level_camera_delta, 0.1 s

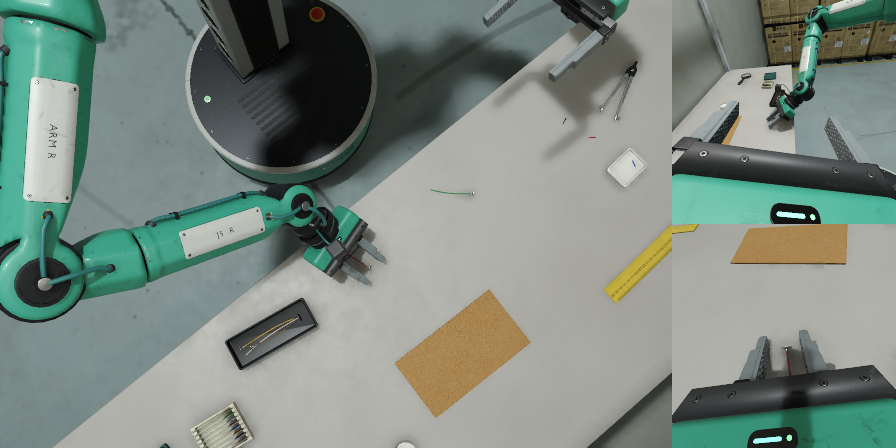R 60 986 39, 66 60 -45, -57 1 -82, 38. L 246 680 321, -73 20 -65, -60 27 75, 110. Camera 1005, 0 99 12, 100 0 0

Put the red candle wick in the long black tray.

R500504500 L500500500
